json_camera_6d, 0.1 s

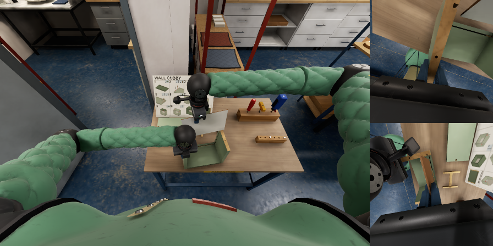R 54 -13 674, 2 57 82, -17 -81 56, 3. L 0 170 740, 0 57 82, 99 -14 10, 16. Base. Head 0 54. Camera 858, 0 -58 -82
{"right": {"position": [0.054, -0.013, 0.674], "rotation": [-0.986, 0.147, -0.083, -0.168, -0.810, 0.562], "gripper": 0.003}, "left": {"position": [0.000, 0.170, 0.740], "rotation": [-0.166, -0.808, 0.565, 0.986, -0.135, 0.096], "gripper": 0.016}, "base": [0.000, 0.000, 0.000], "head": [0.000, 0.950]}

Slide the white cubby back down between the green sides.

{"right": {"position": [0.054, 0.003, 0.697], "rotation": [-0.986, 0.133, -0.103, -0.168, -0.810, 0.562], "gripper": 0.000}, "left": {"position": [0.000, 0.170, 0.739], "rotation": [-0.164, -0.809, 0.564, 0.986, -0.132, 0.098], "gripper": 0.000}, "base": [0.000, 0.000, 0.000], "head": [0.000, 0.950]}
